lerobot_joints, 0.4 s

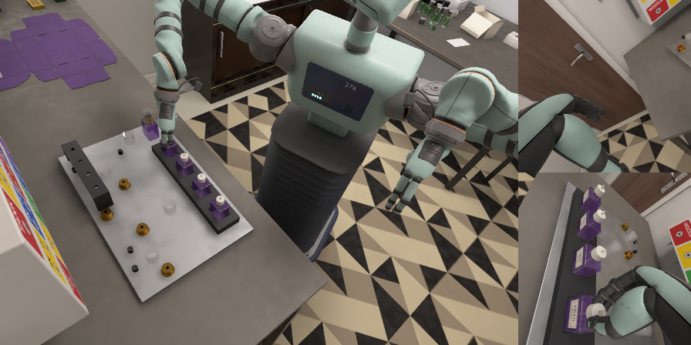R joints 77 110 -81 131 93 -48 27, 414 -350 91, -8 -17 -98, 85 50 -15, 13, tips 12 25 105, 20 50 106, 6 52 105. L joints 98 92 -45 134 127 -110 104, 413 227 311, 0 0 -100, -100 0 0, 81, tips 13 10 103, 18 -89 104, 3 -90 105. Torso joints 185. Base. Camera 905 119 784, -60 -22 -77, -49 86 14
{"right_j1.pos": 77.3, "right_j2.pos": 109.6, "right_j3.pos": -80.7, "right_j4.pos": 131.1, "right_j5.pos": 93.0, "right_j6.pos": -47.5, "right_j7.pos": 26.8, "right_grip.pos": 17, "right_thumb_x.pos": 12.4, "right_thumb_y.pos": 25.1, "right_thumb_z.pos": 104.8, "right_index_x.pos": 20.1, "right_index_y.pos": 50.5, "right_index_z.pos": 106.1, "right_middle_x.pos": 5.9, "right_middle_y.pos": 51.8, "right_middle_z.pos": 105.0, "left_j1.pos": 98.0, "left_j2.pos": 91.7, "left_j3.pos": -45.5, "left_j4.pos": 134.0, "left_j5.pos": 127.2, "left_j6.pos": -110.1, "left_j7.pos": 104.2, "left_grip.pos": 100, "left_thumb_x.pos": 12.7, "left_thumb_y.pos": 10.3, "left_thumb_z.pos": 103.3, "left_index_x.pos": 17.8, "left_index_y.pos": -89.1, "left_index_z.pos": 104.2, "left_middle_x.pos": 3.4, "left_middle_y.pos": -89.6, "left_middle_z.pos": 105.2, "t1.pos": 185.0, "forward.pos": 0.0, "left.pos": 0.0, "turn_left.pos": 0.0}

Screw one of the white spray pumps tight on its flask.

{"right_j1.pos": 81.5, "right_j2.pos": 101.4, "right_j3.pos": -81.3, "right_j4.pos": 136.5, "right_j5.pos": 83.5, "right_j6.pos": -83.0, "right_j7.pos": 106.5, "right_grip.pos": 0, "right_thumb_x.pos": 15.9, "right_thumb_y.pos": 45.9, "right_thumb_z.pos": 97.6, "right_index_x.pos": 17.8, "right_index_y.pos": 39.1, "right_index_z.pos": 102.1, "right_middle_x.pos": 5.3, "right_middle_y.pos": 42.7, "right_middle_z.pos": 101.0, "left_j1.pos": 97.7, "left_j2.pos": 91.7, "left_j3.pos": -45.5, "left_j4.pos": 134.1, "left_j5.pos": 126.7, "left_j6.pos": -109.7, "left_j7.pos": 104.1, "left_grip.pos": 100, "left_thumb_x.pos": 12.7, "left_thumb_y.pos": 10.3, "left_thumb_z.pos": 103.3, "left_index_x.pos": 17.8, "left_index_y.pos": -89.1, "left_index_z.pos": 104.2, "left_middle_x.pos": 3.4, "left_middle_y.pos": -89.6, "left_middle_z.pos": 105.2, "t1.pos": 186.3, "forward.pos": 0.1, "left.pos": 0.1, "turn_left.pos": 0.0}
